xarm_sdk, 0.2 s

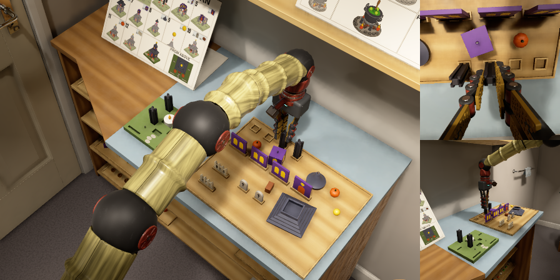R 794 -274 76, 1 1 -100, 43 90 1, 17. Base. Camera -185 -347 1305, 58 18 -80, 29 -96 0
arm.set_servo_cartesian([794.0, -273.9, 75.9, 179.6, 0.1, 154.8])
arm.set_gripper_position(112)
base.move(0.0, 0.0, 0.0)

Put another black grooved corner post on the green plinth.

arm.set_servo_cartesian([794.5, -272.3, 88.9, 180.1, 0.1, 154.8])
arm.set_gripper_position(81)
